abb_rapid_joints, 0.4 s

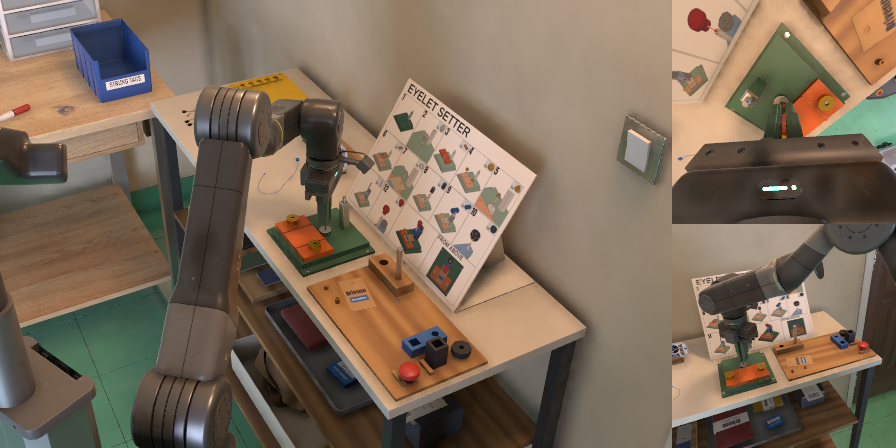R joints -26 52 58 0 70 -86, 656 220 66, 0 -1 -100, -92 -39 0, 6. Torso joints 425. Base. Camera -493 -709 1136, 63 50 -59, 62 -79 0
MoveAbsJ [-26.2,52.0,57.8,-0.4,70.2,-86.3], vmax, fine, tool0;
g_MoveTo 5.8;
Set_torso [424.8];
Set_base [0.0,0.0,0.0];

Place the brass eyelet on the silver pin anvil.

MoveAbsJ [-26.7,53.2,56.9,-0.3,69.8,-85.1], vmax, fine, tool0;
g_MoveTo 0.2;
Set_base [-0.1,-0.1,0.0];
